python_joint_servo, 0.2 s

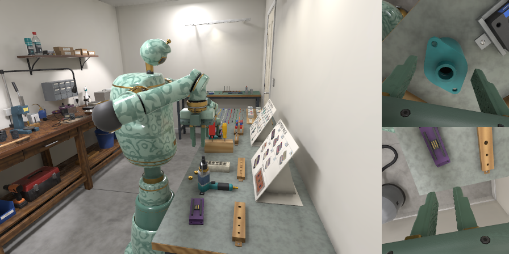R joints 125 87 -105 121 148 -130 -2, 330 -413 326, 0 0 -100, 100 -9 0, 22. L joints 92 81 -122 113 95 -69 -5, 334 423 65, 1 -1 -100, 86 51 0, 75. Torso joints 423. Base. Camera 419 -1145 613, -15 94 -29, 99 14 -4
right.servo_j([2.188, 1.516, -1.827, 2.116, 2.576, -2.271, -0.038])
right.gripper.move(0.022)
left.servo_j([1.608, 1.409, -2.129, 1.964, 1.650, -1.201, -0.082])
left.gripper.move(0.075)
torso.move(0.423)
base.move(0.000, 0.000, 0.000)

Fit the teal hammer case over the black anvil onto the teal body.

left.servo_j([1.576, 1.386, -2.136, 1.939, 1.623, -1.156, -0.089])
